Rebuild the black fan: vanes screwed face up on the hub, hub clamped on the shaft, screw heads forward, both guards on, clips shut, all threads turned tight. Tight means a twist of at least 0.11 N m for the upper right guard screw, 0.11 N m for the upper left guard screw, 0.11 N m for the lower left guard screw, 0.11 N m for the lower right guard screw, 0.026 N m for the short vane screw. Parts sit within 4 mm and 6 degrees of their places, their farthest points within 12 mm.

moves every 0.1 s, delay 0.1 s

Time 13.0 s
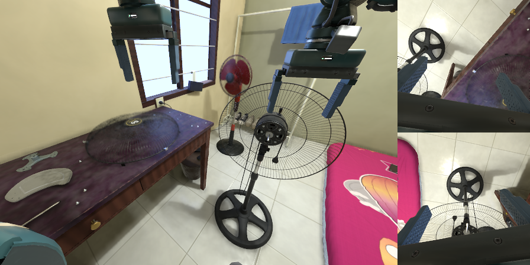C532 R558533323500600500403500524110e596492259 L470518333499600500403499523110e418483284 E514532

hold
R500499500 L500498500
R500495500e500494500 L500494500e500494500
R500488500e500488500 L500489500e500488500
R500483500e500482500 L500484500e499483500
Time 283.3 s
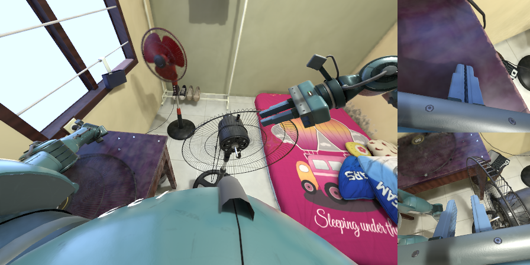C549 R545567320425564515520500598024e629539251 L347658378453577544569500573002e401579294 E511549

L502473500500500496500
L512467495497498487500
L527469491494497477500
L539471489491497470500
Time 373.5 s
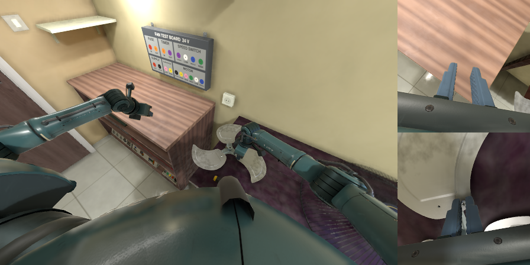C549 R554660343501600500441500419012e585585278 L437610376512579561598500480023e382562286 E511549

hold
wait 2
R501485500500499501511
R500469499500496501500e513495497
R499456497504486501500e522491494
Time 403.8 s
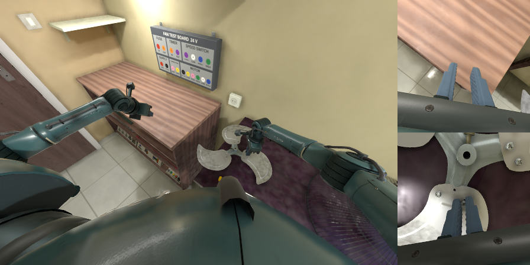C549 R568659349500600500520500598008e588575283 L437610376512579560598500480023e384567285 E511549

R500502500500555500500e498507496
R500502499500555500500
R500502499500554500500
R500502500500555499500
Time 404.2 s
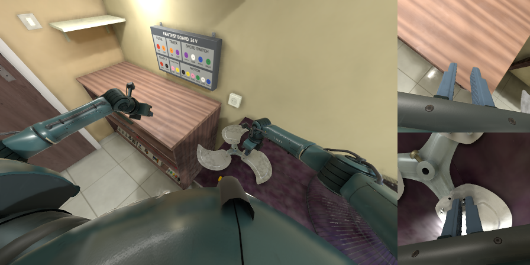C549 R567659349500600500584500554008e587578282 L437610376512579560598500480023e384567285 E511549

R500502500500555500500
R501502500500555500500
R501502500500554500500
R500502500499554500500
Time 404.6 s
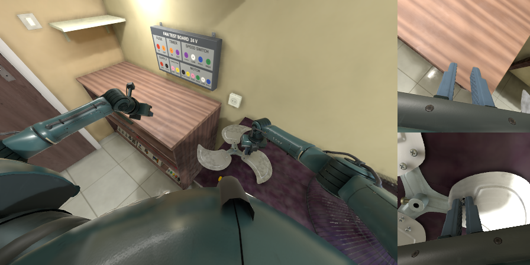C549 R567659349500600500597500477008e587579281 L437610376512579560598500480023e384567285 E511549

R500502499499555500500
R500502499500555500500 L500500501
R501502500500555499500
R501502500499555500500
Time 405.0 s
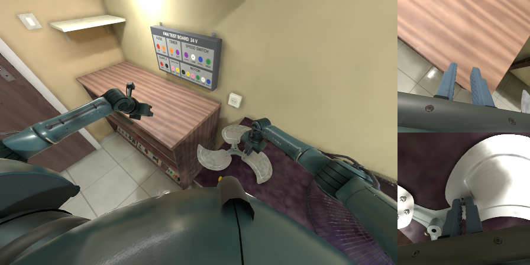C549 R567659349500600500552500414008e586581281 L437610376512579560598500480023e384567285 E511549

R500502499499555500500
R500502499500555500500
R500502499500555500500 L500500500
R501502499499555500500e494508497
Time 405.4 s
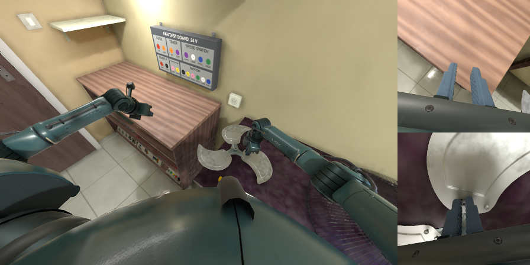C549 R567659350500600500474501403008e585582280 L437610377512579560598500480023e384567285 E511549

R500502499499551500500
R500502500500533500500
R500502500500513500500
hold
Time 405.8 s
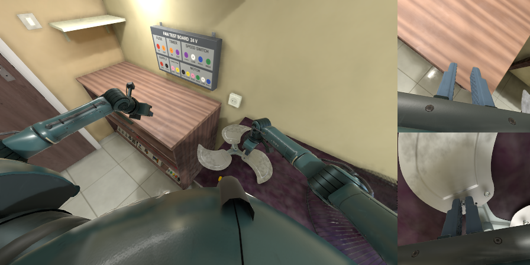C549 R567659350501600500425501434008e583585279 L437610376512579560598500480023e384567285 E511549

hold
R500500499
R500497499
hold
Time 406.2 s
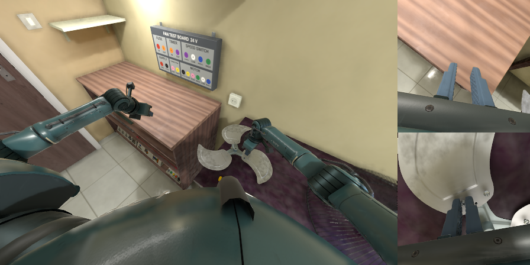C549 R568659349501600500424500435008e583585279 L437610376512579560598500480023e384567285 E511549

hold
hold
R500500501500477500500
R500500501500455500500
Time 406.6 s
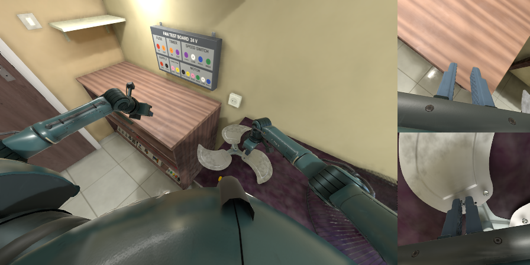C549 R567658349500600500427500432008e584585278 L437610376512579560598500480023e384567285 E511549

R500500500500446500500
R500500499500445500500
R500499500500445500500
R500500500500445500500
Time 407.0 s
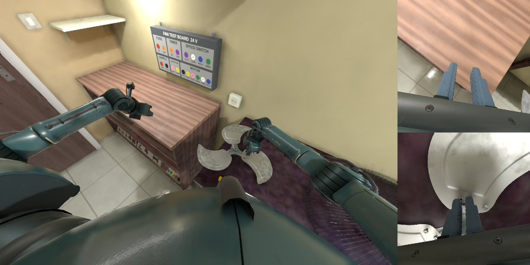C549 R567658349501600500496500400008e585583280 L437610376512579560598500480023e384567285 E511549

R500500500500445500500
R500500500500444500500
R500500500500444500500
R500500500500445500500
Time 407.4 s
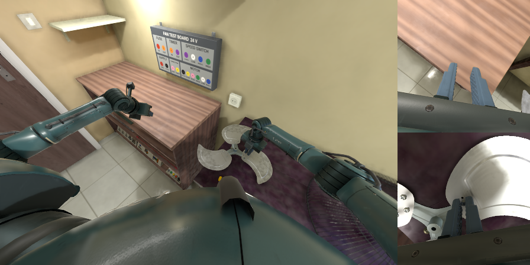C549 R567658349501600500562499421008e586580281 L437610376512579560598500480023e384567285 E511549

R500500500500445500500
R500500500500445500500
R500500499500445501500
R500500500500445501500
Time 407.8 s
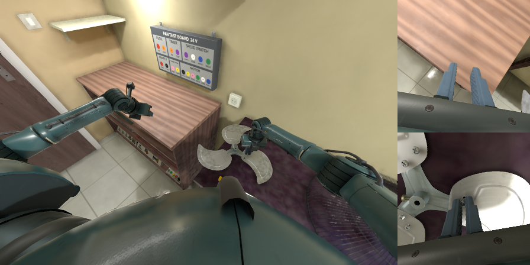C549 R567658349501600500599499490008e587578282 L437610376512579560598500480023e384567285 E511549

R501500500500445500500
R500500500500445500500
R500500500500445500500
R500500500500445500500
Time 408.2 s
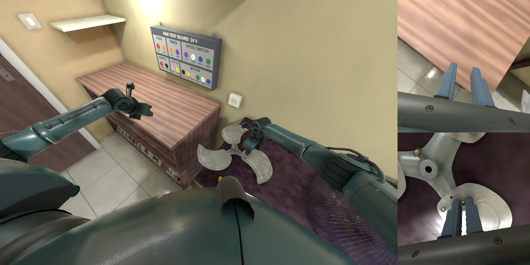C549 R567658349501600499570500571008e588576282 L437610376512579560598500480023e384567285 E511549

R500500500500444500500
R500500500500448501500
R500500500500467500500
R500500500500488500500
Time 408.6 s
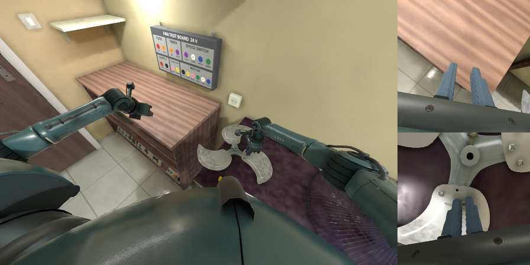C549 R568658349500600500502500600008e588575283 L437610376512579560598500480023e384567285 E511549

hold
hold
R500501500500523500500
R500502500500546500500
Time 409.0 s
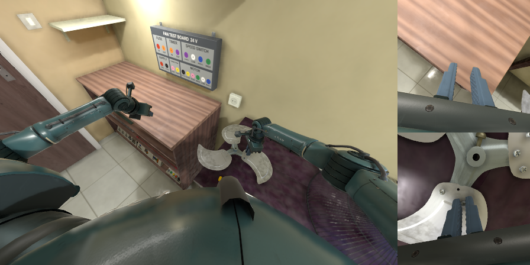C549 R567658349501600500500500600008e588575283 L437610376512579560598500480023e384567285 E511549

R500502500500556500500
R500502500500555500500e497507497
R500501500500556500500
R500501500500552500500
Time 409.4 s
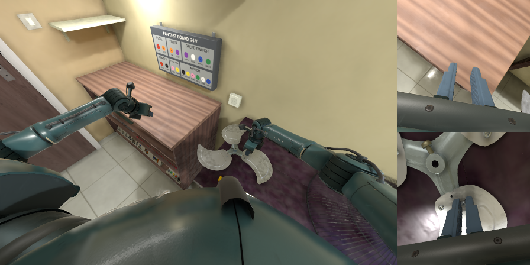C549 R567659349500600500572500570008e588577283 L437610376512579560598500480023e384567285 E511549

R500501500500533500500
R500501500500513500500
hold
hold
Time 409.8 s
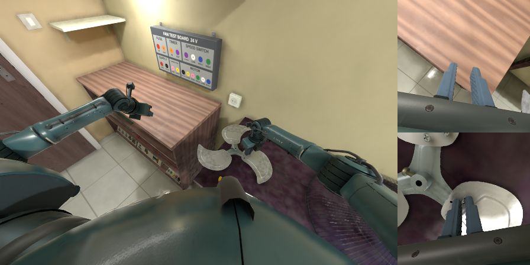C549 R567659349500600500593500536008e587578282 L437610376512579560598500480023e384567285 E511549

R500499500
R500497500
R500495500
R500496500500496500500
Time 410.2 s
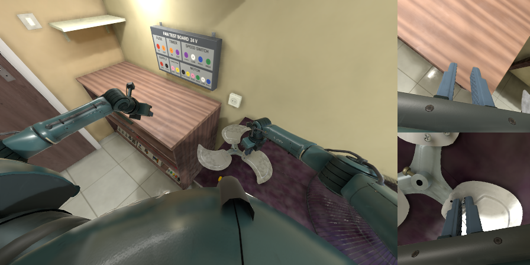C549 R567658349500600500593500536008e587578282 L437610376512579560598500480023e384567285 E511549

R500498500500478500500
R500499500500459500500
R500500500500449500500
R500500500500447500500
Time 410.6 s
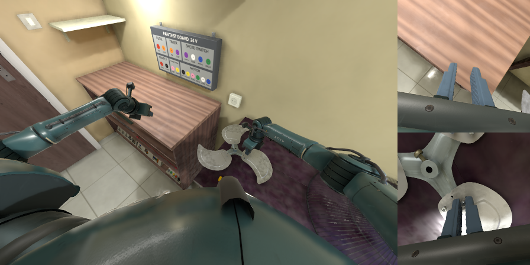C549 R567657349500600500572500570008e588577282 L437610376512579560598500480023e384567285 E511549

R500500500500446500500
R500500500500447500500
R500500500500446500500
R500500500500446500500
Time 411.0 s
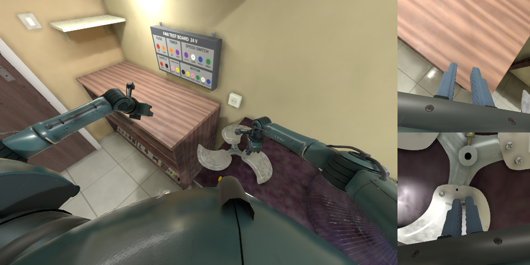C549 R567657349501600500502500600008e589575283 L437610376512579560598500480023e384567285 E511549

R500500500500447500500
R500500500500447500500
R500500500500446501500
R500500500500446501500
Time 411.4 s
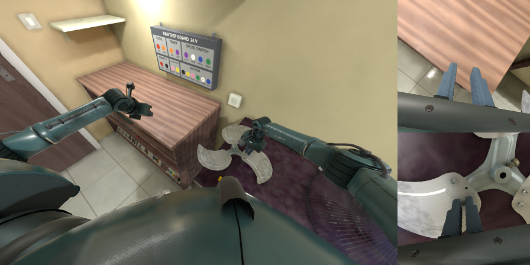C549 R567657349501600500431501572008e589573284 L437610376512579560598500480023e384567285 E511549

R501500500500447500500
R500500500500450500500
R500500500500468500500
hold
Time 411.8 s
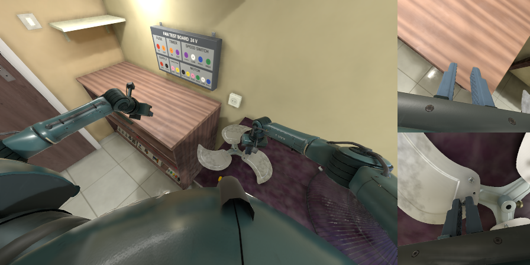C549 R567657349500600500400500508008e589572284 L437610376512579560598500480023e384567285 E511549

R500500500500498500500
hold
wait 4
R501501501
R502502502
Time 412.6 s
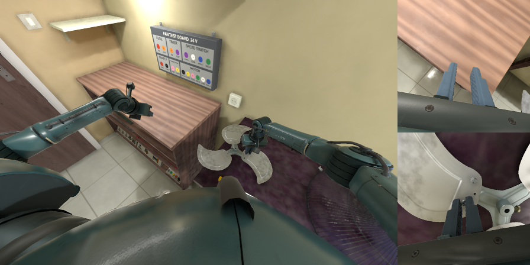C549 R567657349500600500400500503008e589572284 L437610376512579560598500480023e384567285 E511549

hold
hold
hold
R500500501
R500502502
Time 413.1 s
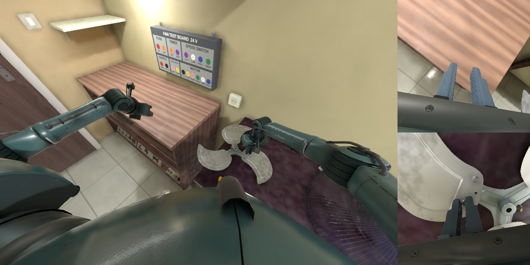C549 R568658350500600500400500503008e588572285 L437610376512579560598500480023e384567285 E511549

R500502502
R500503501500504500500
R500502500500523500500
R500501500500543499500
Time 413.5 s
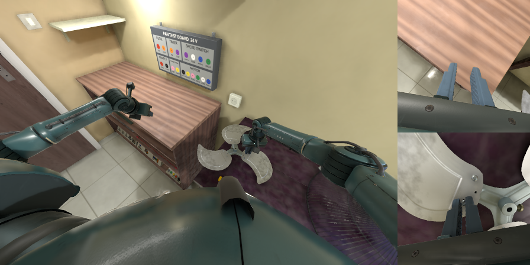C549 R568658350500600500400500504008e587573285 L437610376512579560598500480023e384567285 E511549

R500500500499554499500
R501500500500555500500
R501500500500556500500
R500500500500552500500
